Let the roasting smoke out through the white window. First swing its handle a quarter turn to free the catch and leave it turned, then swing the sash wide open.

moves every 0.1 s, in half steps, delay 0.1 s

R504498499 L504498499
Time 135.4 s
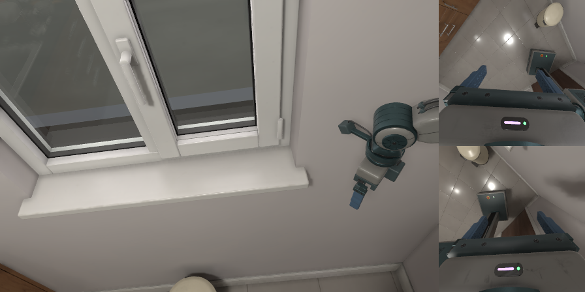C551 R566677350500600500567500575110e644586322 L388632187500600500567500575110e467598148

R504502499 L504500499
R504508499e498510500 L504508499e498510502
R502520500e498522500 L502518500e498522502
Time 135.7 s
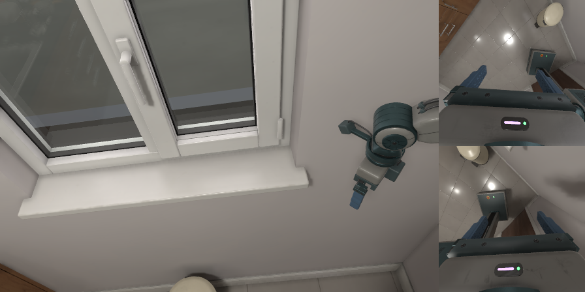C551 R566677350500600500567500575110e644586322 L388633187500600500567500575110e467598148

R502534500e498536498 L502532500e498536502
R502546500e498546502 L502546500e498548500
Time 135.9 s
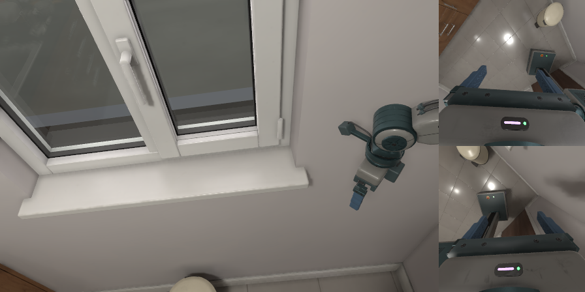C551 R566679350500600500567500575110e644588322 L388635187500600500567500575110e467601148

R502558500e497554509 L504558499e499556496
R502564500e498558511 L504562499e499558494
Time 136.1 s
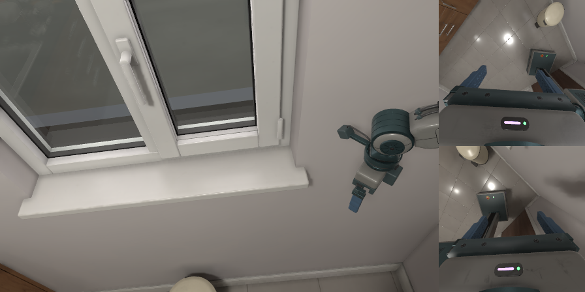C551 R566683350500600500567500575110e644593323 L388639187500600500567500575110e467605148

R502560500e499556506 L504558499e500558498
R504556499e498556502 L504554499e498556500
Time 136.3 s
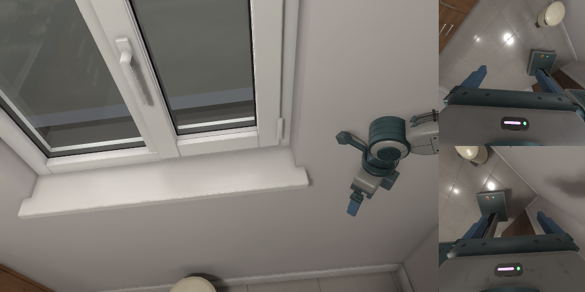C551 R565688350500600500567500575110e644598324 L388644187500600500567500575110e467610147

R504552499e500554500 L504552499e498554502
R504554499e500554500 L504552499e498554502
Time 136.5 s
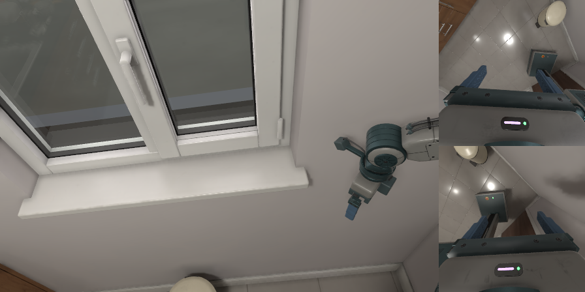C551 R566693350500600500567500575110e644602324 L388649187500600500567500575110e467615147

R502554500e498554502 L502552500e498554502
R502552500e498554500 L502550500e498554502
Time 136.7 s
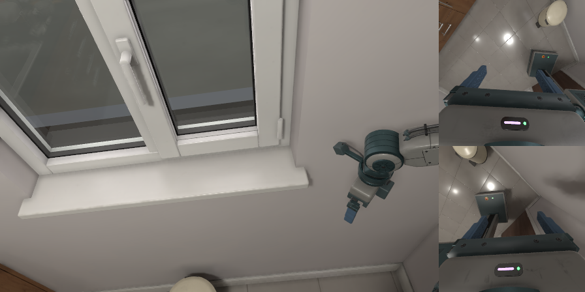C551 R566698350500600500567500575110e644607324 L388653187500600500567500575110e467619147

R502552500e498554500 L502552500e498554502
R502550500e500554498 L504550499e500554502
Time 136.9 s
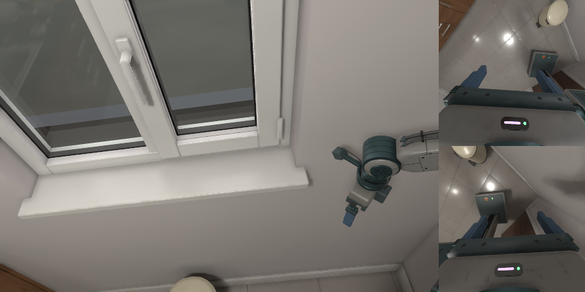C551 R566702350500600500567500575110e644611324 L388658187500600500567500575110e466624147

R504552499e500554500 L504552499e500554502
R504554499e498554500 L504550499e500554500
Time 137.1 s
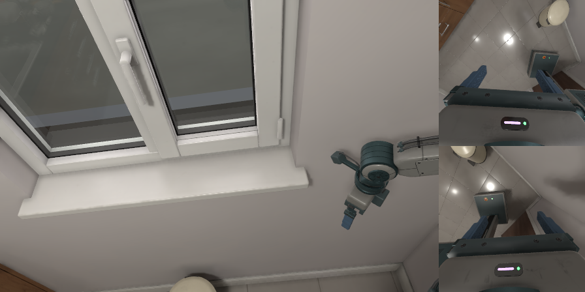C551 R565707350500600500567500575110e644616324 L388662187500600500567500575110e467628147

R504554499e498554502 L504552499e500554500
R502554500e498554500 L502550500e500554502
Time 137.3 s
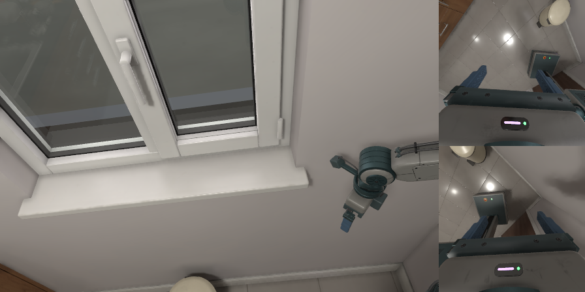C551 R566711350500600500567500575110e644620324 L388667187500600500567500575110e467633147

R502552500e498554500 L502552500e498554502
R502550500e498552498 L502550500e500552502
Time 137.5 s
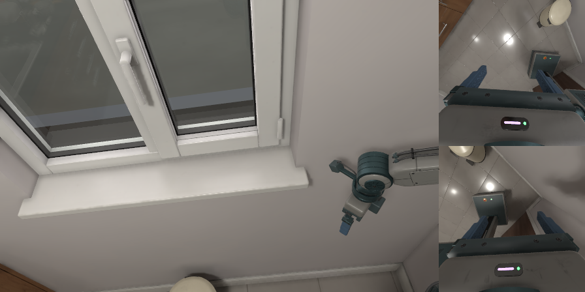C551 R566716350500600500567500575110e644625324 L388671187500600500567500575110e466637147

R502550500e498552500 L504550499e500552500
R502550500e500552498 L504548499e500552502
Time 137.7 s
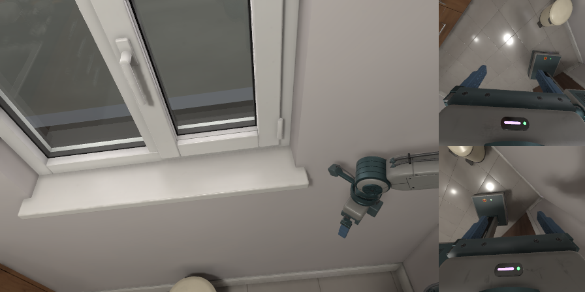C551 R566720350500600500567500575110e644629324 L388676187500600500567500575110e466641147

R504550499e500554498 L504548499e501552504
R504544499e499552492 L502542500e501550506
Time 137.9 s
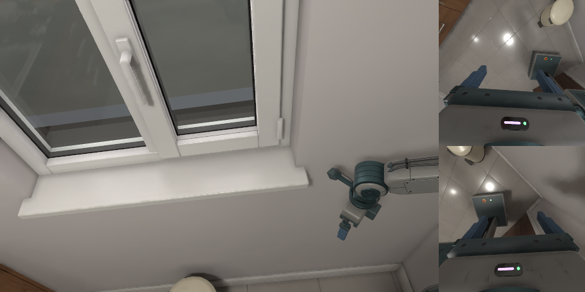C551 R566724350500600500567500575110e644633324 L388680187500600500567500575110e467646147

R502534500e500544490 L502534500e501542508
R502522500e499530492 L502520500e501528506
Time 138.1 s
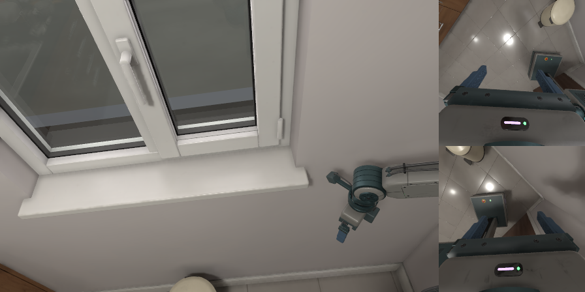C551 R566728350500600500567500575110e644638323 L388684187500600500567500575110e467650148

hold
hold
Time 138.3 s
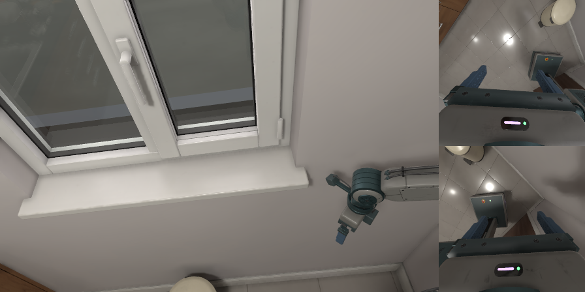C551 R566730350500600500567500575110e644639322 L388686187500600500567500575110e467651148

L504498499
hold
hold
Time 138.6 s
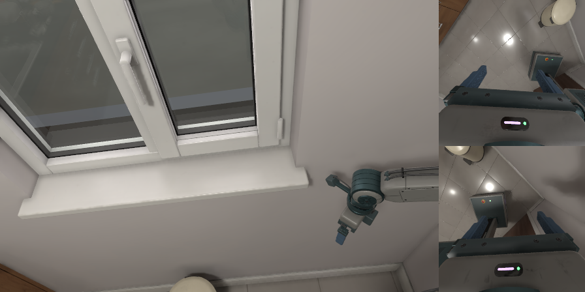C551 R566730350500600500567500575110e644639322 L388686187500600500567500575110e467651148

R501514506500498512500
R498528514500496524500
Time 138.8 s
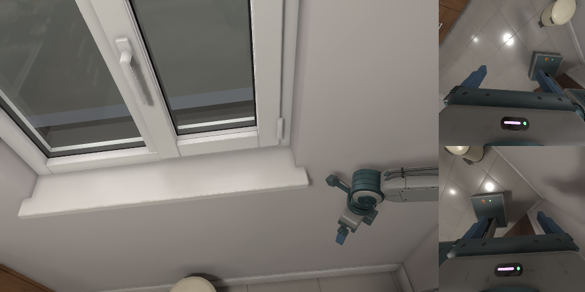C551 R566731350499600500566500575110e645640323 L388686187500600500567500575110e467651148

R491544520500494536500
R484550523501492542500
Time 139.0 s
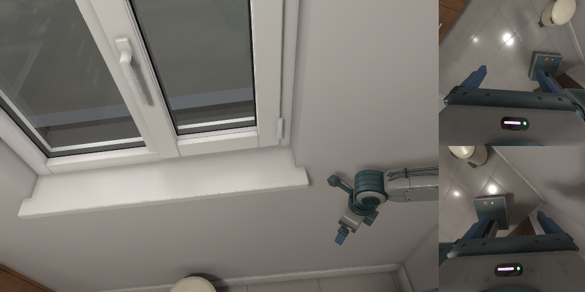C551 R565734351490599500565507576110e655651332 L387686187500600500567500575110e467652148

R469550519502492546500
R456546513504492546500
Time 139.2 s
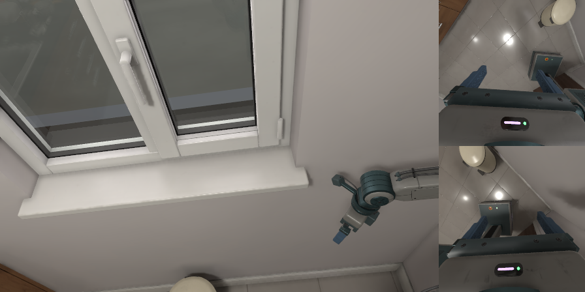C551 R563738354477597500562515577110e664668343 L388686188500600500567500575110e467651148

R448536507503492542500
R448530503502492536500
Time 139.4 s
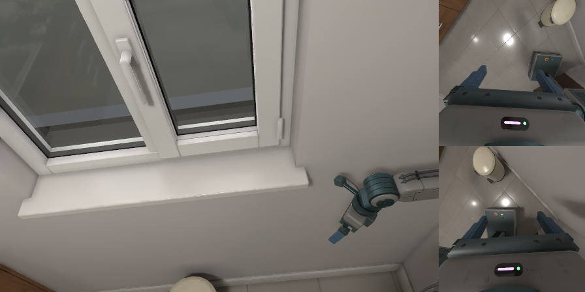C551 R559742355465594500558522579110e669688353 L388686188500600500567500575110e467651148

R447524501502492534500
R435528499500492536500e465710573
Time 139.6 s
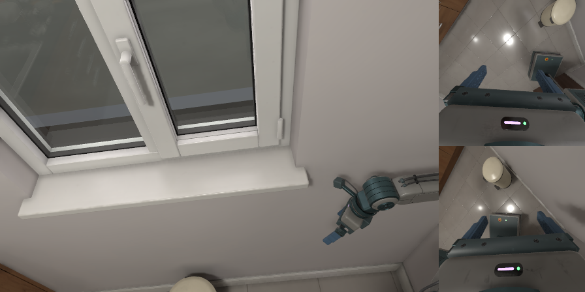C551 R554744355456590499553527580110e668705360 L388686187500600500567500575110e467651148

R420534497499490541500e460678553
R413536498495490543500e476600524
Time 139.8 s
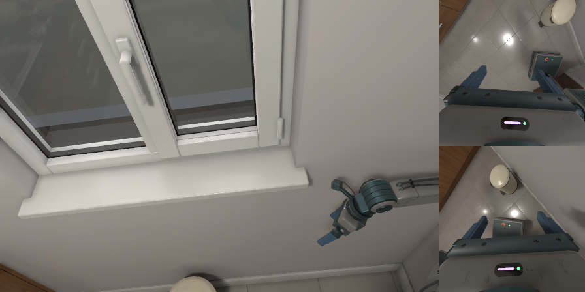C551 R548747355446584498548533581110e665722366 L388686188500600500567500575110e467652148

R413530498495490545500e488568510
R420510495497492545500e473606511
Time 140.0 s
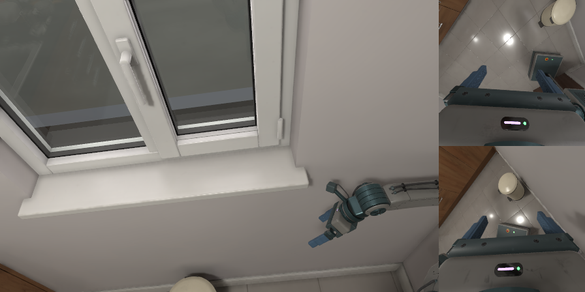C551 R541750355436577495541540582110e663728367 L388686188500600500567500575110e467651148

R428488492501494542500e448656515
R429466489503496542500e414694516
